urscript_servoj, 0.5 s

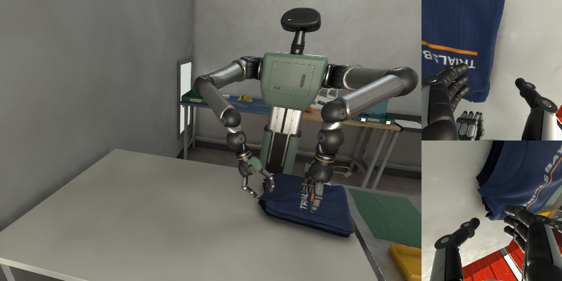R joints 79 24 -96 77 -52 14 24, 588 7 110, -3 53 -85, -49 73 48, 44, tips 0 -32 145, 23 30 146, 0 30 146, -23 30 146. L joints 99 26 -116 81 -69 12 -28, 605 188 154, 0 -1 -100, 99 14 0, 88, tips 0 54 145, 23 -51 147, 0 -52 147, -23 -51 146. Torso joints 801. Base. Camera 1364 88 645, -85 -34 -41, -40 92 6
servoj([1.3734, 0.4230, -1.6842, 1.3365, -0.9127, 0.2416, 0.4113]) # right
rq_move(166) # right
set_thumb([0.000, -0.032, 0.145]) # right
set_index([0.023, 0.030, 0.146]) # right
set_middle([0.000, 0.030, 0.146]) # right
set_ring([-0.023, 0.030, 0.146]) # right
servoj([1.7363, 0.4612, -2.0306, 1.4087, -1.2035, 0.2051, -0.4819]) # left
rq_move(76) # left
set_thumb([0.000, 0.054, 0.145]) # left
set_index([0.023, -0.051, 0.147]) # left
set_middle([0.000, -0.052, 0.147]) # left
set_ring([-0.023, -0.051, 0.146]) # left
set_torso([0.801])
set_base([0.000, 0.000, 0.0000])

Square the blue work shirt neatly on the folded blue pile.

servoj([1.4562, 0.4201, -1.7427, 1.4287, -0.9872, 0.2518, 0.3793]) # right
rq_move(165) # right
set_middle([0.000, 0.031, 0.147]) # right
servoj([1.7348, 0.4562, -2.0289, 1.4070, -1.2039, 0.2047, -0.4784]) # left
rq_move(142) # left
set_thumb([0.000, 0.041, 0.145]) # left
set_index([0.023, -0.029, 0.147]) # left
set_middle([0.000, -0.030, 0.147]) # left
set_ring([-0.023, -0.029, 0.146]) # left
